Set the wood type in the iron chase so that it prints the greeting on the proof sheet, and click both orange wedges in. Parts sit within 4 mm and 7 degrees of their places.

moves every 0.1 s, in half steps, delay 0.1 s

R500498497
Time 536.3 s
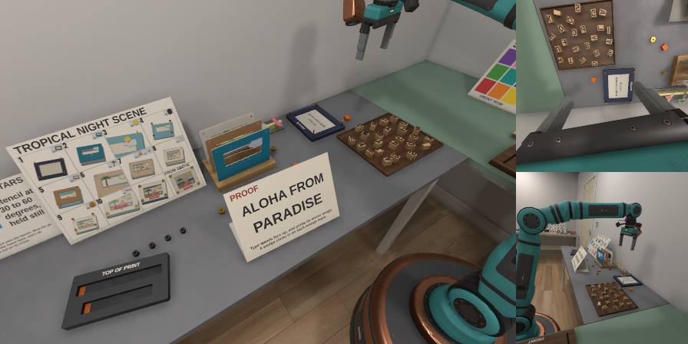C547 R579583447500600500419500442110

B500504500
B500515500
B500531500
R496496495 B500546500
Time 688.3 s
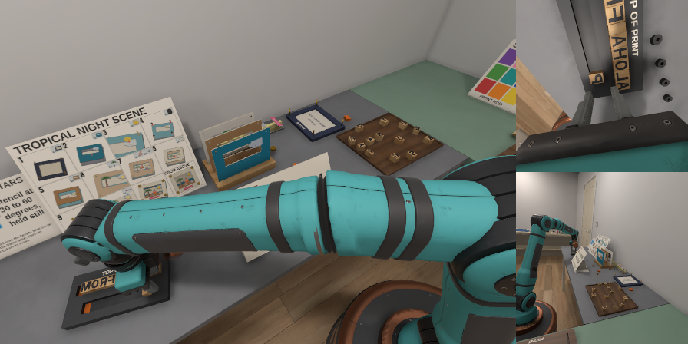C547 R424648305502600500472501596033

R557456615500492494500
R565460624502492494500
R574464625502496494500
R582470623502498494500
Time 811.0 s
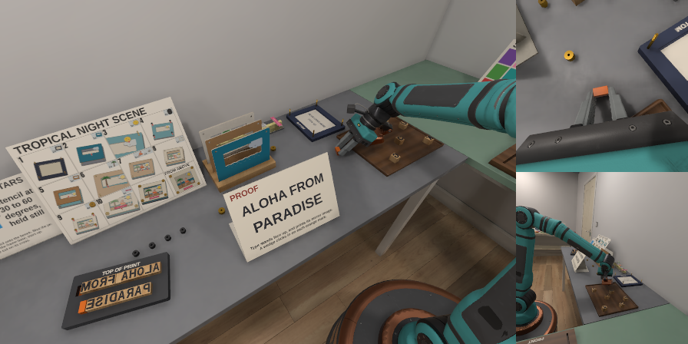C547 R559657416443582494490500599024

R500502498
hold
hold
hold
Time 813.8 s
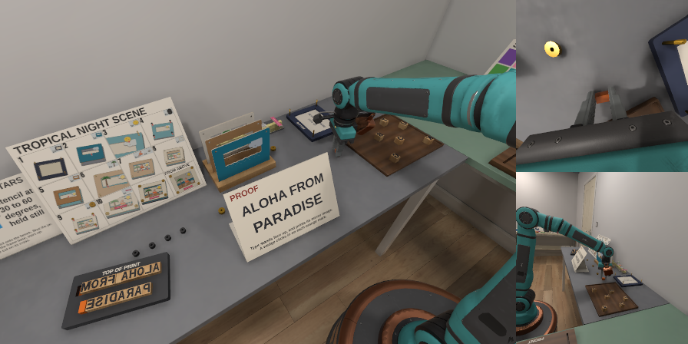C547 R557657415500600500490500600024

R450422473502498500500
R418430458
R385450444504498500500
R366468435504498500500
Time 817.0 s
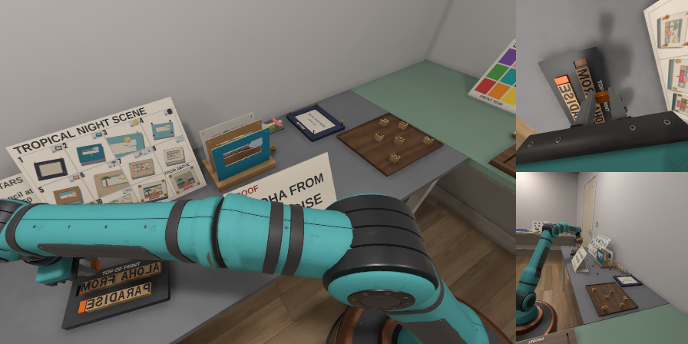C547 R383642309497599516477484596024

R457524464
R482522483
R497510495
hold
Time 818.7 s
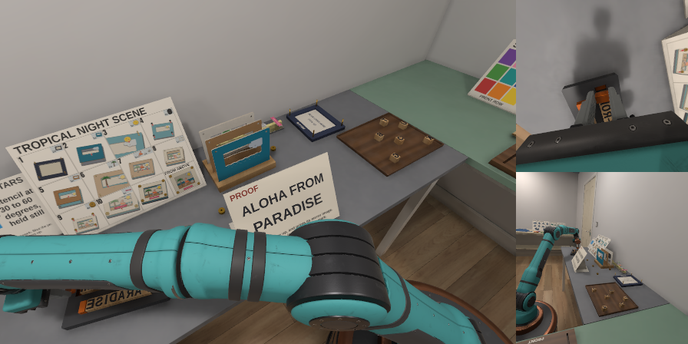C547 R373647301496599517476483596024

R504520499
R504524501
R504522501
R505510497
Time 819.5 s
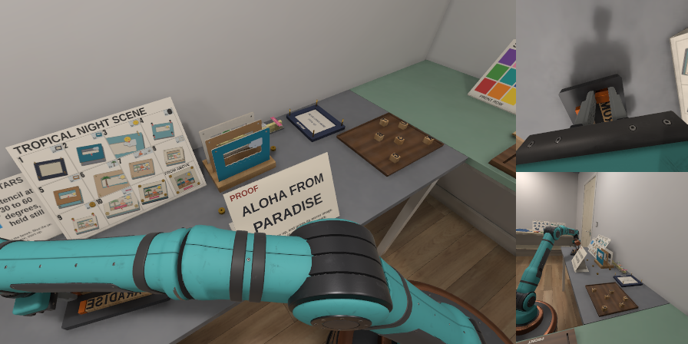C547 R374653301496599515476484596024

R501512502473500493500
R502508500481500495500
hold
hold
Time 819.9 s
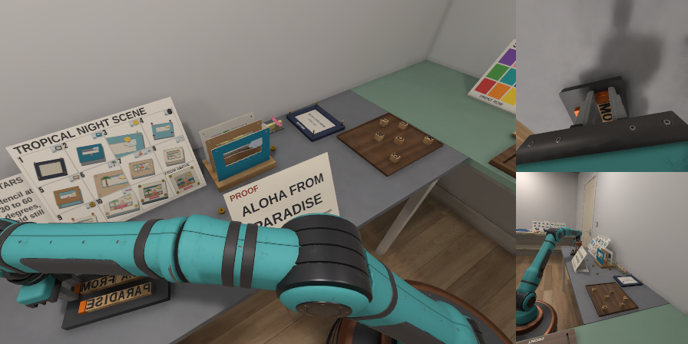C547 R373655302500600501476499597024

R505496497
hold
R505498497
R505504497
R507510498
R507516498
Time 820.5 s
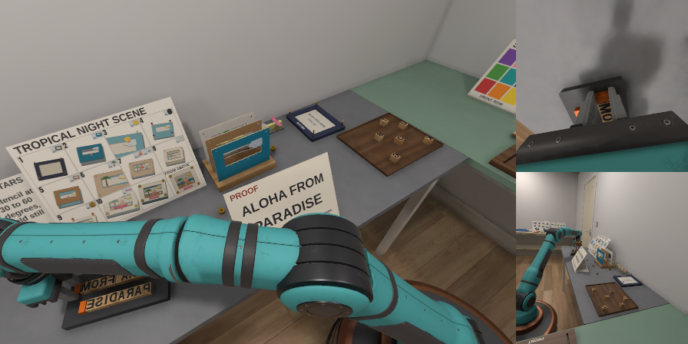C547 R373655302499600501476499597024

R507524498
R507528498
R507532498
hold
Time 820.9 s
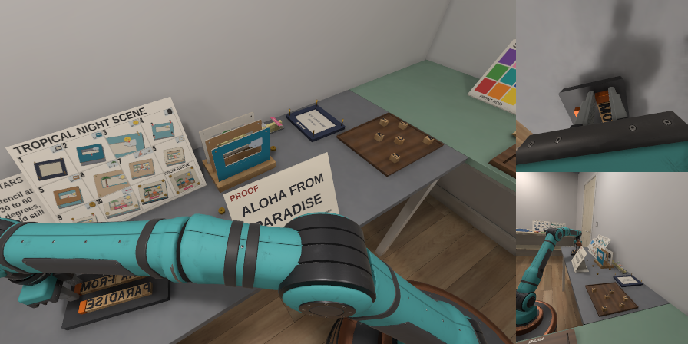C547 R373655302498600501476499597024

R507530498
R507522498
R507514498
R507508498
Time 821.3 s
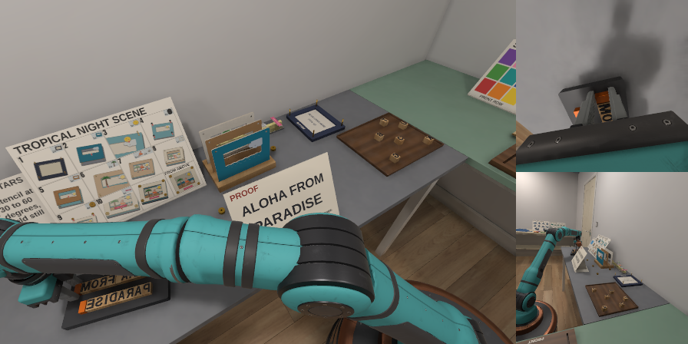C547 R373655302499600501475499597024

R507504498
R507502498
hold
hold
R507496498
R507492498
R507490498
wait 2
R507490498498500500510
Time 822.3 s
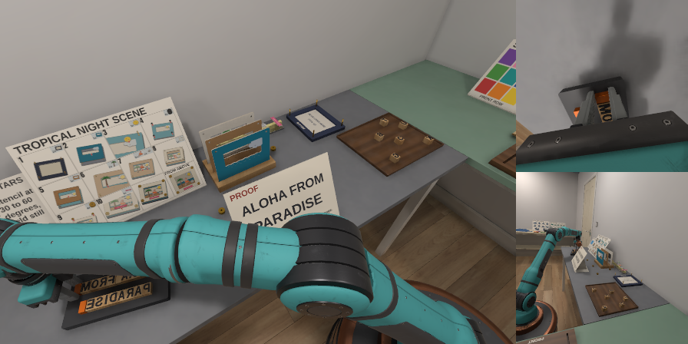C547 R373655302499600501475499597024

R507490498498500500509
hold
hold
R504476501
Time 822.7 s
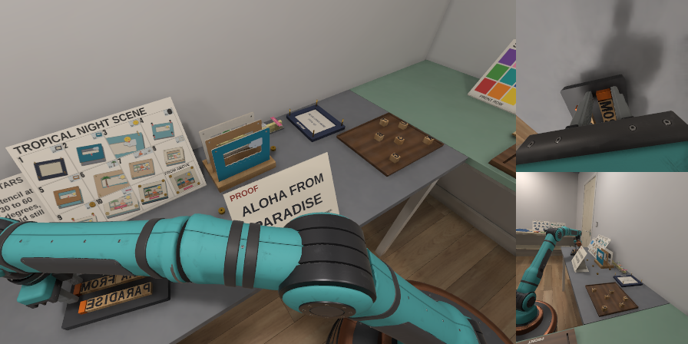C547 R374654301499600500475499597033

R510434502
R528396505500500500514
R552382507
R576390511500500500521
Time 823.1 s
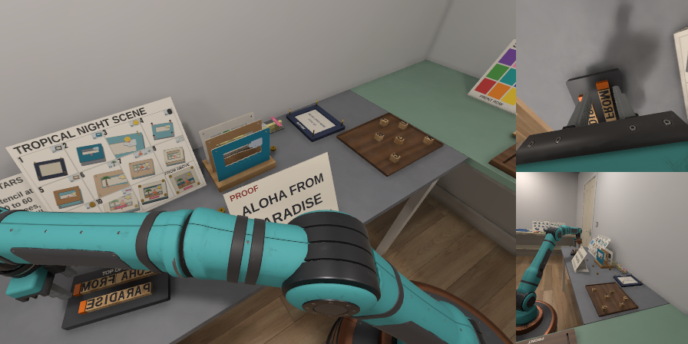C547 R376643302500600500475500597047

R592404513
R589420514
R578436511
R552456507
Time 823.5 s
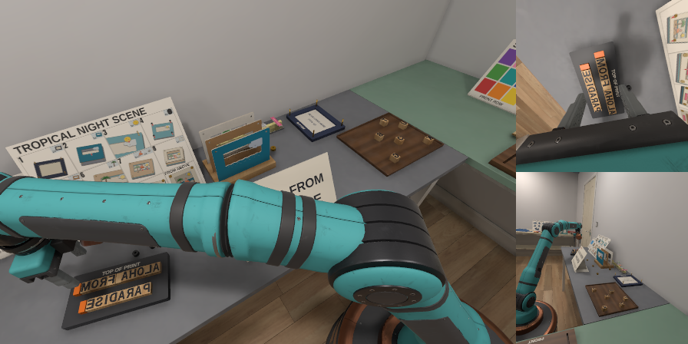C547 R391627304499600500475500597060

R530474503
hold
hold
hold
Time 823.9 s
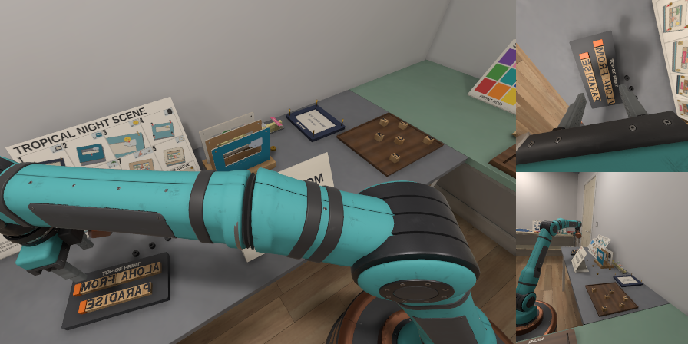C547 R396623305500600500475500597060

hold
hold
hold
hold
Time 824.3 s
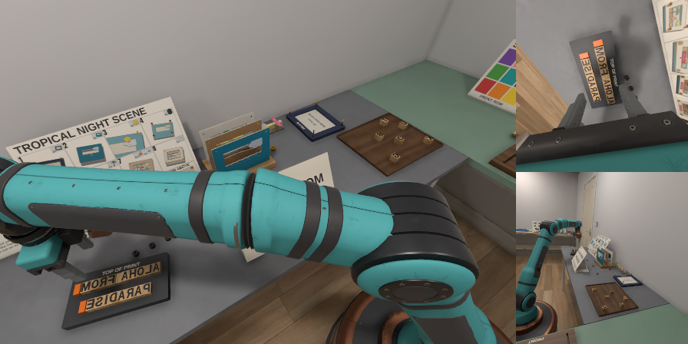C547 R396623305500600500475500597060

hold
hold
hold
hold
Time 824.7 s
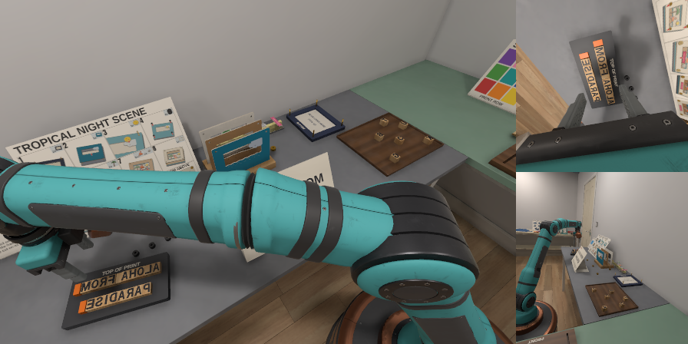C547 R396623305500600500475500597060

done
